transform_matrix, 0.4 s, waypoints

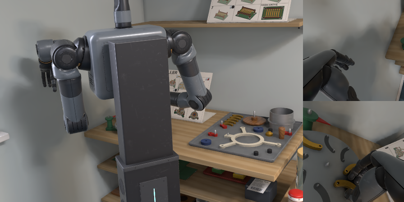R 552 -233 862, 1 1 -100, 100 1 1, 21, tips 16 27 124, 25 65 125, 6 64 125, -13 42 59. L 434 259 1146, 0 0 -100, -100 0 0, 96, tips 17 13 122, 29 -106 123, 6 -107 125, -18 -107 121. Base. Camera -1263 365 1530, 91 -31 -29, -35 -94 -7
right matrix: -0.012 1.000 0.005 0.552 1.000 0.011 0.012 -0.233 0.012 0.006 -1.000 0.862; gripper: 0.021; thumb: 0.016 0.027 0.124; index: 0.025 0.065 0.125; middle: 0.006 0.064 0.125; ring: -0.013 0.042 0.059
left matrix: 0.000 -1.000 -0.001 0.434 -1.000 0.000 0.000 0.259 0.000 0.001 -1.000 1.146; gripper: 0.096; thumb: 0.017 0.013 0.122; index: 0.029 -0.106 0.123; middle: 0.006 -0.107 0.125; ring: -0.018 -0.107 0.121
base: 0.000 0.000 0.000

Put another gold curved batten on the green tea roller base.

right matrix: -0.011 1.000 0.006 0.551 1.000 0.011 0.012 -0.235 0.012 0.006 -1.000 0.871; gripper: 0.026; thumb: 0.017 0.023 0.124; index: 0.025 0.066 0.125; middle: 0.006 0.066 0.125; ring: -0.013 0.041 0.066
left matrix: 0.000 -1.000 0.000 0.434 -1.000 0.000 0.000 0.259 0.000 0.000 -1.000 1.146
